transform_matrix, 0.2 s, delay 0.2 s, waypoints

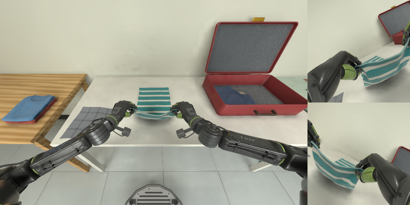R 470 -105 182, 52 35 -78, 80 11 58, 0, tips 18 47 122, 24 57 126, 3 51 124, -13 48 122, -28 50 109. L 480 108 180, 53 -34 -78, -80 11 -59, 0, tips 20 -49 121, 25 -59 127, 4 -51 123, -13 -50 122, -28 -51 109. Base. Head 0 46. Camera 103 0 626, 70 0 -71, 0 -100 0
right matrix: -0.289 0.804 0.519 0.470 0.931 0.112 0.346 -0.105 0.220 0.583 -0.782 0.182; gripper: 0.000; thumb: 0.018 0.047 0.122; index: 0.024 0.057 0.126; middle: 0.003 0.051 0.124; ring: -0.013 0.048 0.122; little: -0.028 0.050 0.109
left matrix: -0.288 -0.800 0.527 0.480 -0.933 0.109 -0.344 0.108 0.217 -0.590 -0.777 0.180; gripper: 0.000; thumb: 0.020 -0.049 0.121; index: 0.025 -0.059 0.127; middle: 0.004 -0.051 0.123; ring: -0.013 -0.050 0.122; little: -0.028 -0.051 0.109
base: 0.000 0.000 0.000
head: 0.001 0.794

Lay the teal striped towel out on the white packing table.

right matrix: -0.292 0.797 0.528 0.466 0.933 0.116 0.341 -0.105 0.211 0.592 -0.778 0.176; thumb: 0.020 0.074 0.107; index: 0.019 0.035 0.116; middle: 0.005 0.045 0.120; ring: -0.013 0.050 0.122
left matrix: -0.293 -0.793 0.534 0.474 -0.932 0.114 -0.343 0.108 0.212 -0.599 -0.772 0.174; thumb: 0.020 -0.074 0.107; index: 0.020 -0.036 0.117; middle: 0.004 -0.048 0.121
head: 0.001 0.799
